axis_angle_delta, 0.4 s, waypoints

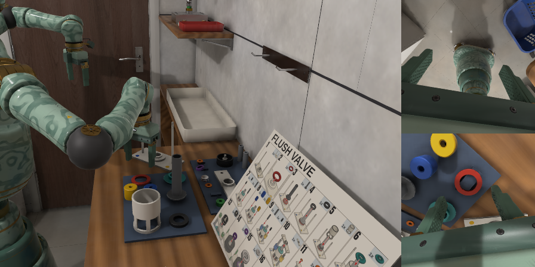R 335 -392 90, -1 0 -100, -29 96 0, 73. L 456 161 201, 0 0 -100, 0 -100 0, 110. Base. Camera -232 -1150 594, 68 61 -40, 68 -73 3

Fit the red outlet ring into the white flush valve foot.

right position: 0.0 0.1 -3.8; rotation: 0.05 -0.07 -1.00 2.8
left position: 0.0 0.0 0.0; rotation: 0.99 -0.11 0.05 0.1
base: 0.0 0.0 0.0
